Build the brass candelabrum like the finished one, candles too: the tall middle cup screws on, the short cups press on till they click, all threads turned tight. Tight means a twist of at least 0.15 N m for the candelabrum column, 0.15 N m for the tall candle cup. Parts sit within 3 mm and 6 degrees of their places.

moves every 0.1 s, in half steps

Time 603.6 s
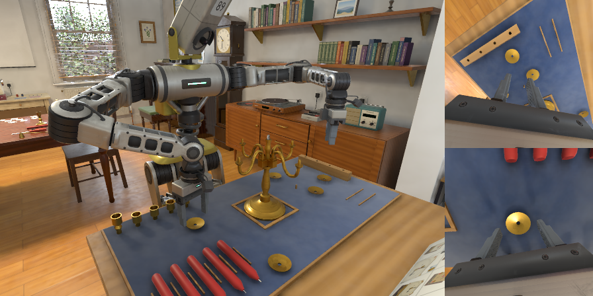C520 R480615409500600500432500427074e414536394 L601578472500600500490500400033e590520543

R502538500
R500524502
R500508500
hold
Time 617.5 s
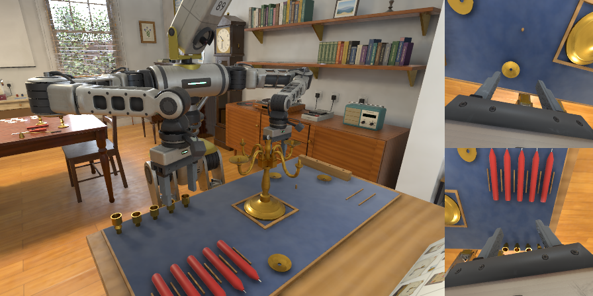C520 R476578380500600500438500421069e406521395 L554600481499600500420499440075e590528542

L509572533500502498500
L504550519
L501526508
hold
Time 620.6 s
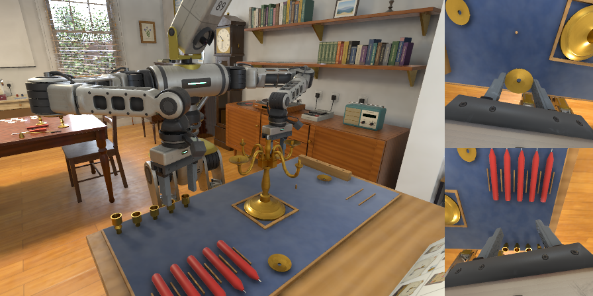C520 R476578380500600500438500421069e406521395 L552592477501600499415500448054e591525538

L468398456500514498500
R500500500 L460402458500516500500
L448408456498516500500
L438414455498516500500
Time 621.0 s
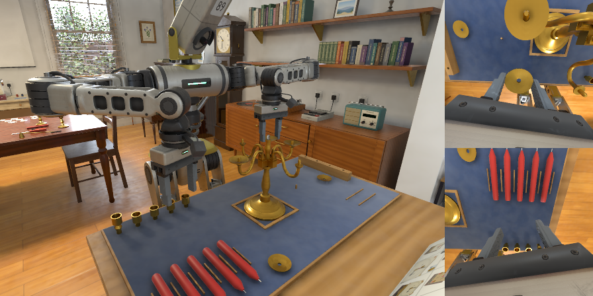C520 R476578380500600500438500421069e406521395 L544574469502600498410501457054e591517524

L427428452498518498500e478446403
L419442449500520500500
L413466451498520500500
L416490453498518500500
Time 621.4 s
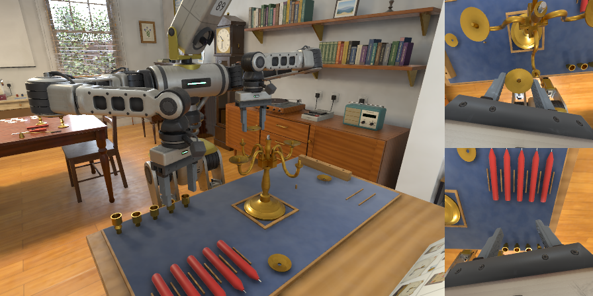C520 R476578380500600500438500421069e406521395 L525561457503600497404502471054e584507503

L437512465498514500500
L462524478498512500500
L485518490
L496508498
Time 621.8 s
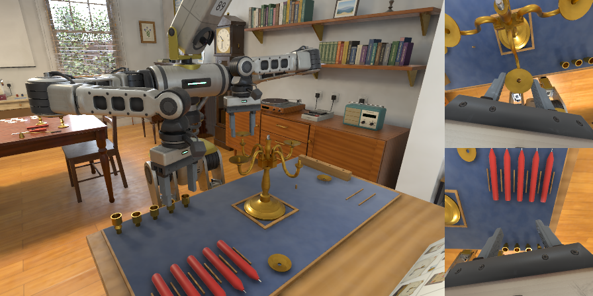C520 R476578380500600500439500421069e406521395 L518564453503600496402502478054e579507491

hold
L500500500
hold
L500504500
L500508502
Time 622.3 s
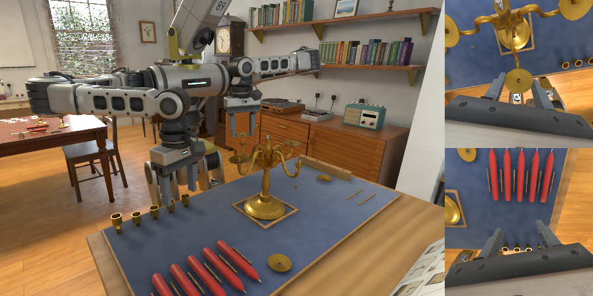C520 R476578380500600500438500421069e406521395 L518565453503600496403502478054e579508491

L500512502
L500512500
L500512500
L500512500
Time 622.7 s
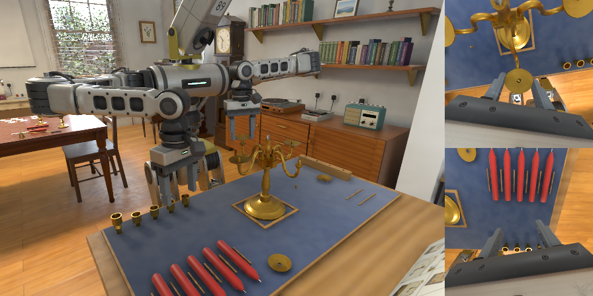C520 R476578380500600500438500421069e406521395 L518568453503600496403502478054e579509491

L500512500
L500510500
L500510500
L500512498
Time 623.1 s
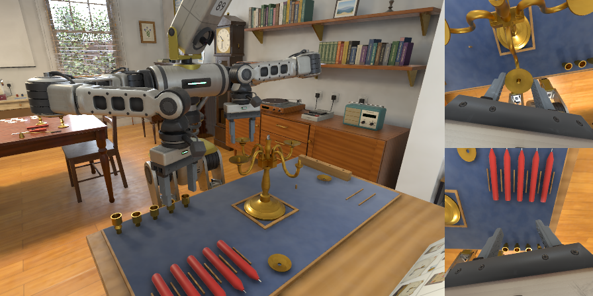C520 R476578380500600500438500421069e406521395 L518570453503600496403502478054e579510491

hold
hold
L502500500500500500515
hold
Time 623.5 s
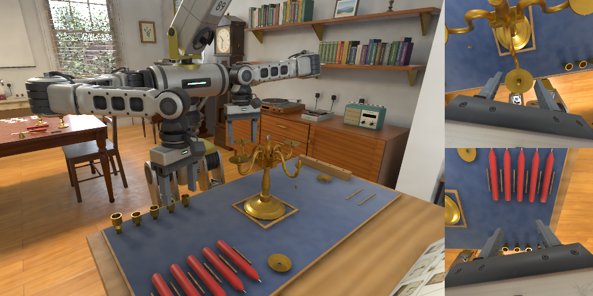C520 R476578380500600500438500421069e406521395 L518571453503600496403502478069e579511491

hold
hold
R522500502 L500480500
R546502503498500498500 L502460500
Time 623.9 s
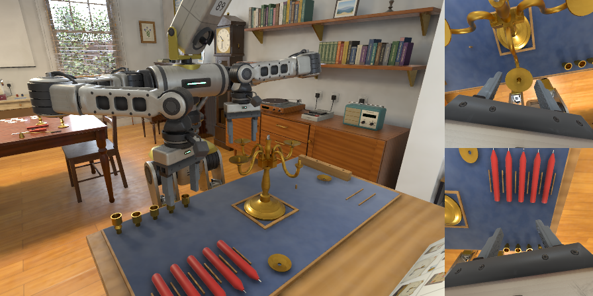C520 R478578380500600500438500421069e407521394 L518569453503600496402502478069e579510491

R574512502496502496500 L521456506500496502500
R592522502495502493500 L543464513502492502500
R607534499493502491500 L574470520502488500500
R609542493491504489500 L600476525502486500500e538500597
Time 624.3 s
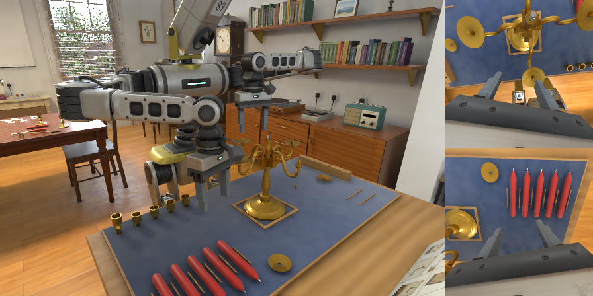C520 R499584380505600496437500422069e423523392 L530561456502600497404501471069e584508500

R606552487491504489500 L614486528502486502500
R600558482489504489505 L618500528502486502500
R595564474489502487500 L620516529502484500500
R592568469489502487500 L618524525502484500500
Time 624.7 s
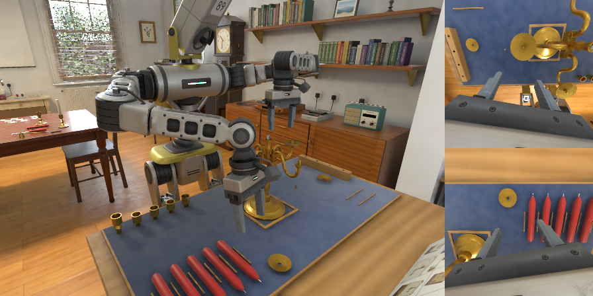C520 R520596376513599489435500424074e441530394 L555561462501600498408500461069e590512523

R584570467491502489500 L616532524502486500500
R574566468491502491500 L614540526502488500500
R553554475 L612544526502488500500
R532542483496502498500 L610544526500488498500e495514546
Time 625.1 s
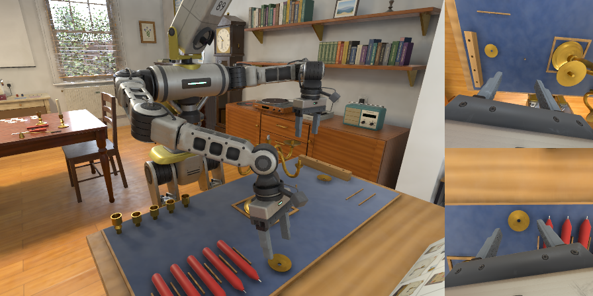C520 R534609370517597485434500425074e457539401 L579570467500600500412500453069e591519538

R515524490 L608544523500490498500
L600540523500492500500
L581530519500492500500
L557518512
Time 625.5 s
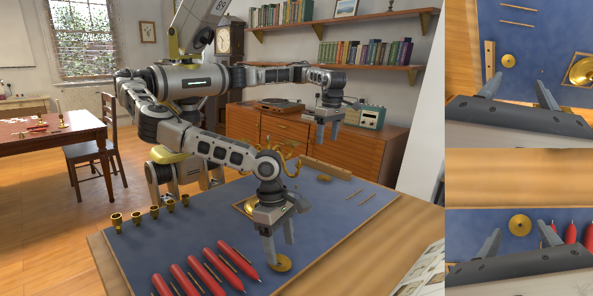C520 R535611370518597484434500425074e460540403 L599577472500600500415500447069e590521543

L528508505500498498500
L508502501
L500500500
hold
R500502500
R500516500
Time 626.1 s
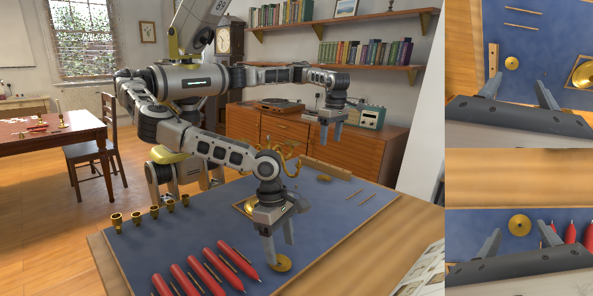C520 R535611369518597484434500425074e460540403 L601578472500600500415500447069e590522544

R500534500
R500542500
R500538500
R500524500
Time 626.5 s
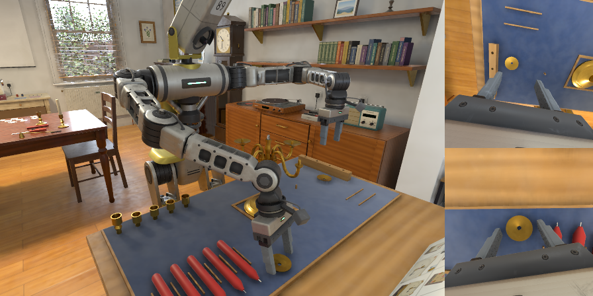C520 R535619369518597484434500425074e462544406 L601578472500600500415500447069e590522544

hold
hold
R502500502500500500460
R500500500500500500460
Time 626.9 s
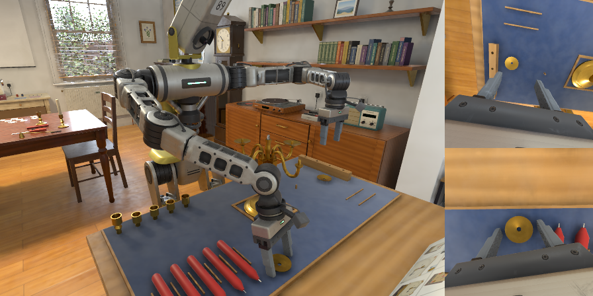C520 R535620369518597484434500425073e463545406 L601578472500600500415500447069e590522544

R500500500500500500460
R500500500500500500490
R500500500500500500490
R500500500500500500490
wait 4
R500484500
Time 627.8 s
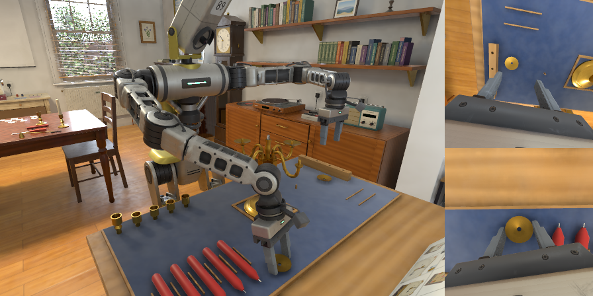C520 R535619369518597484434500425055e463545406 L601578472500600500415500447069e590522544

R500466502
R501438506500498500500
R505414513
R510396523502496500500
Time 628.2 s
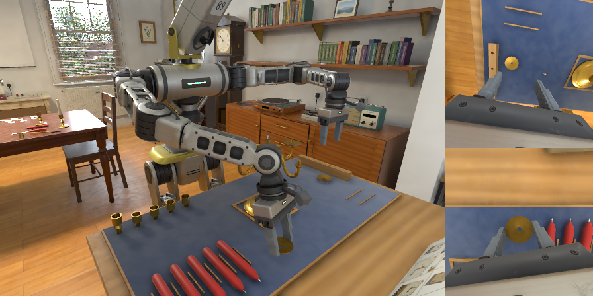C520 R536608371518597484435500424055e459538402 L601578472500600500415500447069e590522544

R515390534502494500500
R518390542502494500500
R519392548502494502500
R521394552502492502500
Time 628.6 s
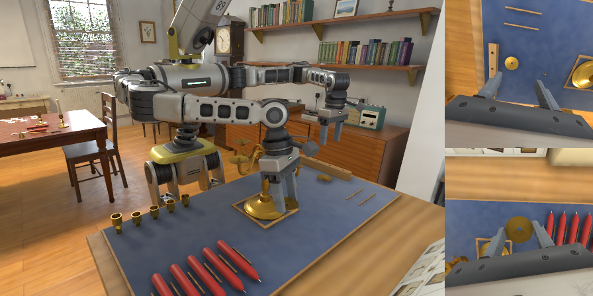C520 R540581380518597486438500421055e458527400 L601578472500600500415500447069e590522544

R526396557502490500500
R531404566502490500500
R536418574504488502500e535452526
R542446579504486502500e543462533
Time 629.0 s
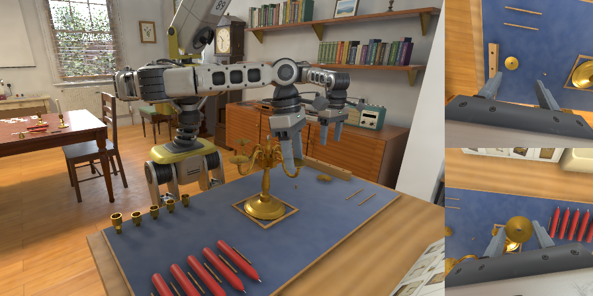C520 R547562395519598489445501416055e464516404 L601578472500600500415500447069e590521544

R544476577502486502500e547480535
R536506562502490502500e533506526
R524518541502492500500e521514514
R512518519e511508507
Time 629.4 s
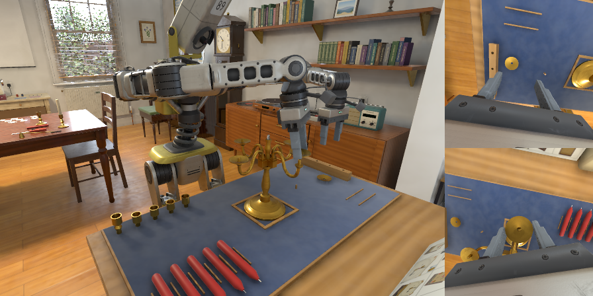C520 R553563407518598492452502413055e471515409 L601578472500600500415500447069e590521544

R504510504
R500500500
hold
R500500500
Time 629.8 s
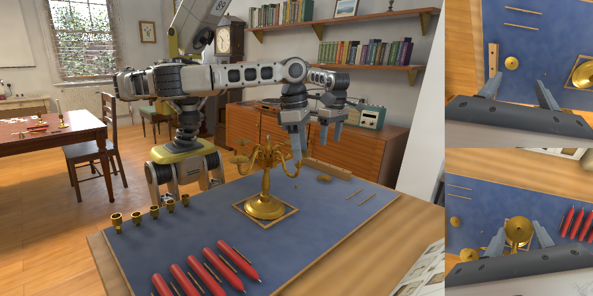C520 R553564407518598492452502413055e471515410 L601578472500600500415500447069e590522544

R500504500
R502510500
R500512500
R500512500
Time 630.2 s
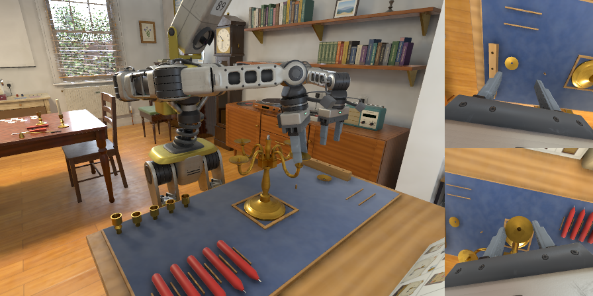C520 R554566407518598492452502413055e472516410 L601578472500600500415500447069e590522544

R500512500
R500512500
R500512500
R500512500
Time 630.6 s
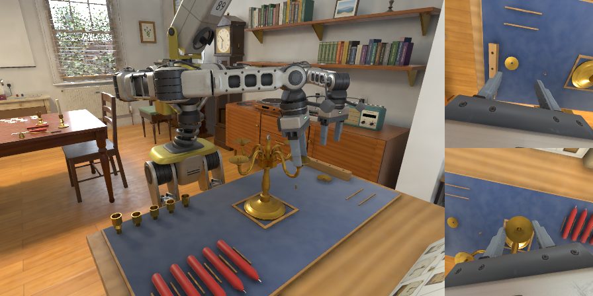C520 R554568407518598492452502413055e471517409 L601578472500600500415500447069e590522544

R498512500
R498510500
R500508500
hold
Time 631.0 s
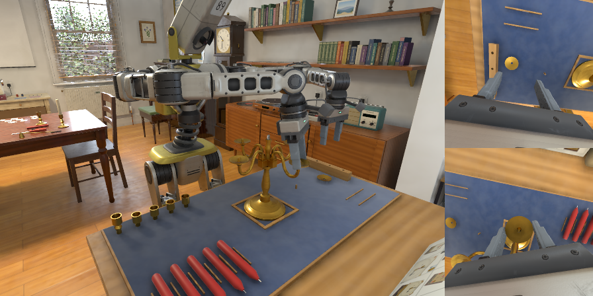C520 R553570407518598492452502412055e471518409 L601578472500600500415500447069e590522544

hold
R500500500500500500514
hold
hold
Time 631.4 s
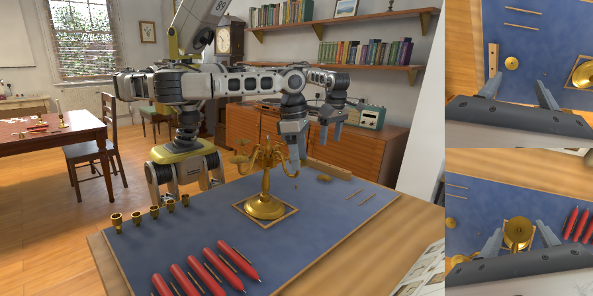C520 R553570407518598492452502412069e471518409 L601578472500600500415500447069e590522544

R500500500
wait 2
R500478500 L515500506502512502500
R496460500 L533504514504528502500
R481460494 L538526520506542503500
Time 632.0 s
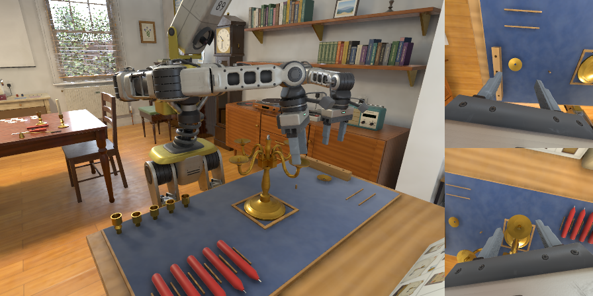C520 R553566407519598492452502413069e471516409 L604578474499600501411500455069e590522544

R458474483 L534554524508550503505
R430480473 L514582522510556503500
R409484466 L494598519510558501500
R393492463 L480600516508552499500e503514490
